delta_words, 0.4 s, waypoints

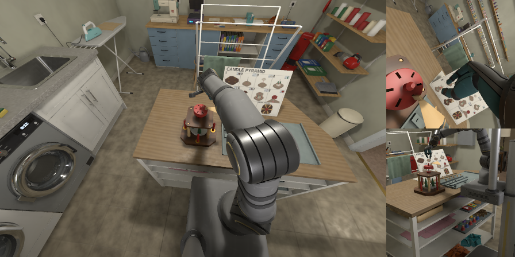R 90 440 516, 25 96 9, 2 -10 99, 5, tips 12 27 104, 13 52 105, 5 36 63. Base. Camera 709, 0 81 58, 100 0 0

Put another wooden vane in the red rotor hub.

R right 86 down 14 away 43 tipaway 1 ccw 28 tipright 10 close 1t500500500i500500500m500500500 B500500500
